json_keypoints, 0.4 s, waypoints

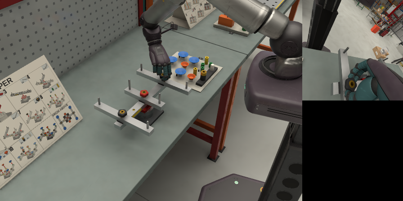R 495 -72 124, 0 0 -100, -68 73 0, 26, tips 15 25 124, 24 67 125, 6 66 125, -9 40 62, -21 39 56. Base. Camera 165 952 909, 27 -71 -65, -94 -35 0
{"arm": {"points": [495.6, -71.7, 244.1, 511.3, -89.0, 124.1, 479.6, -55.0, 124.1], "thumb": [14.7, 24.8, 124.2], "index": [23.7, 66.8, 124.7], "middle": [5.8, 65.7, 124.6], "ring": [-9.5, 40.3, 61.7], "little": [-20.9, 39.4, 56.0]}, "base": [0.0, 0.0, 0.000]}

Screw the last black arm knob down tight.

{"arm": {"points": [496.5, -72.4, 244.3, 491.2, -86.8, 124.3, 501.7, -57.1, 124.4], "thumb": [16.7, 46.7, 118.2], "index": [22.4, 57.8, 122.1], "middle": [5.5, 56.5, 121.1], "ring": [-10.4, 40.2, 57.3], "little": [-21.1, 40.4, 53.3]}}
